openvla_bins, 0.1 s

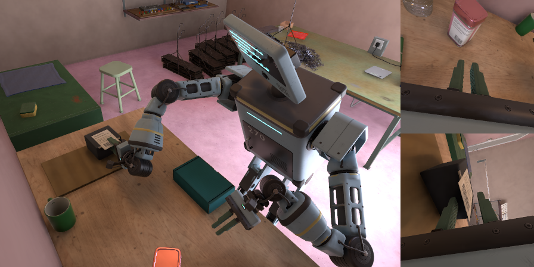R -374 46 1154, -70 -40 59, -3 -81 -58, 37. L 54 292 836, -78 62 8, -51 -71 49, 13. Base. Camera 1772, 5 -78 -63

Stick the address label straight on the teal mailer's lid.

128 128 128 128 129 128 0 128 128 128 128 128 128 31 128 128 128
